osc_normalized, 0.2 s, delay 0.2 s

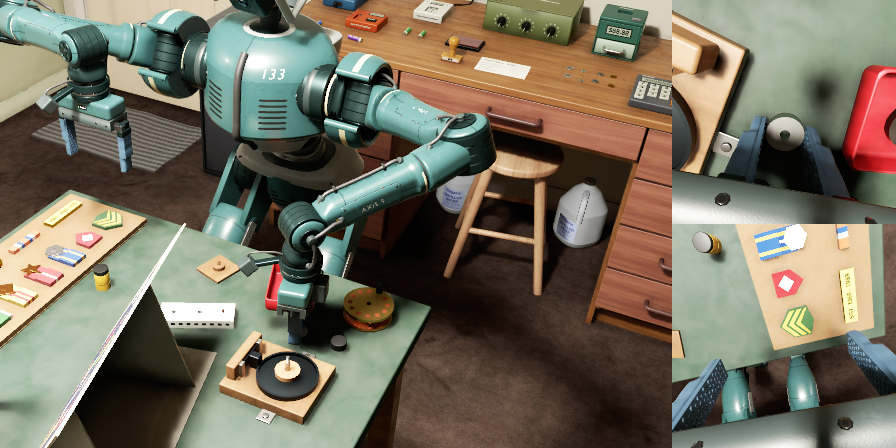R 390 -147 961, 0 0 -100, 0 -100 0, 110. L 461 298 796, 0 -1 -100, -97 -24 0, 34. Base. Camera 1350 741 1707, -75 -33 -57, -43 90 5

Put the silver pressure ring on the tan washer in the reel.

[0.000, 0.000, 0.000, 0.000, 0.000, 0.000, -1.00, 0.001, -0.002, 0.036, 0.000, 0.000, 0.000, 0.60, 0.000, 0.000, 0.000]
